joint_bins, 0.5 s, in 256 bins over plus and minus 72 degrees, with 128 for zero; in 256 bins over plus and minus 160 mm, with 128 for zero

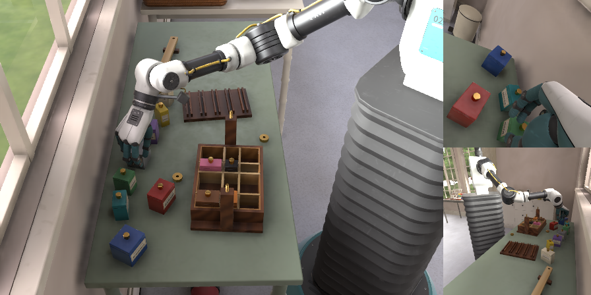R joints 18 46 72 62 -60 -31, 496 -525 117, 4 2 -100, 97 24 4, 21, tips 15 29 125, 24 65 125, 6 65 125, -10 40 66, -21 39 59. Torso joints 427. Base. Camera 1028 226 1030, -54 -47 -70, -66 75 0

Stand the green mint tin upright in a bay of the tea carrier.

142 117 111 99 136 153 57 128 128 128 128 128 128 128 128 128 128 128 128 128 128 128 128 128 128 128
